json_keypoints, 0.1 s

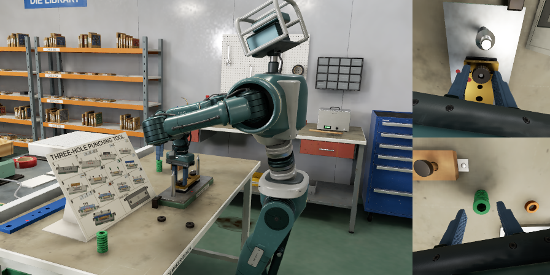R 623 -226 82, 3 1 -100, -23 97 0, 52. L 374 64 74, 0 0 -100, 99 -17 0, 38. Base. Camera -210 1334 561, 34 -92 -21, -94 -35 2
{"right": {"points": [619.6, -227.1, 202.0, 631.7, -261.3, 82.1, 614.9, -191.2, 82.0]}, "left": {"points": [374.1, 64.1, 194.1, 402.6, 59.3, 74.1, 345.4, 69.3, 74.2]}, "base": [0.0, 0.0, 0.000]}

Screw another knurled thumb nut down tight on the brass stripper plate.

{"right": {"points": [619.7, -227.0, 201.8, 631.7, -261.2, 81.8, 614.9, -191.1, 81.8]}, "left": {"points": [374.1, 64.1, 194.1, 383.8, 62.3, 74.1, 364.2, 66.4, 74.2]}}
